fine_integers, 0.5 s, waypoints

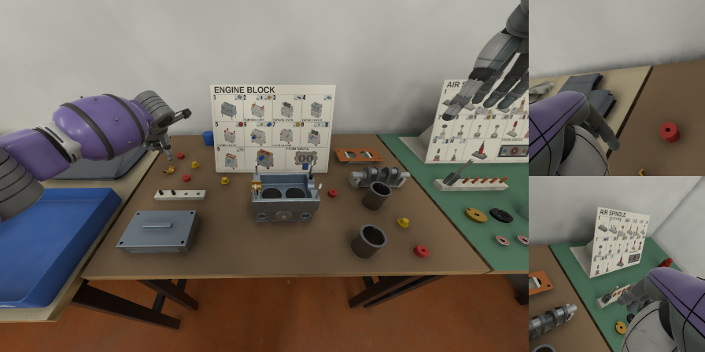R 469 -335 1144, 0 0 -100, 50 -87 0, 96, tips 15 -12 123, 21 106 124, 4 106 125, -12 107 122. L 677 350 883, 0 4 -100, -62 -79 -4, 26, tips 15 -19 124, 15 -75 125, 6 -44 74, -10 -41 66. Base. Head 0 45. Camera 182 0 1265, 71 0 -71, 0 -100 0
46877,-33479,114388,-30356,-8090,-6,9600,1500,-1211,12304,2108,10575,12420,400,10643,12529,-1250,10683,12158,67690,35005,88261,-29292,10080,165,2569,1492,-1860,12388,1525,-7504,12541,645,-4355,7438,-1012,-4057,6614,0,0,0,0,7847

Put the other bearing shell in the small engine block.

46896,-33482,114381,-30377,-8093,-44,9600,1492,-1201,12307,2113,10562,12425,393,10631,12533,-1256,10666,12164,67890,35005,86661,-30541,7368,9,2515,1503,-1828,12392,1521,-7546,12534,664,-4358,7410,-1017,-4094,6543,-24,-23,4,0,7830
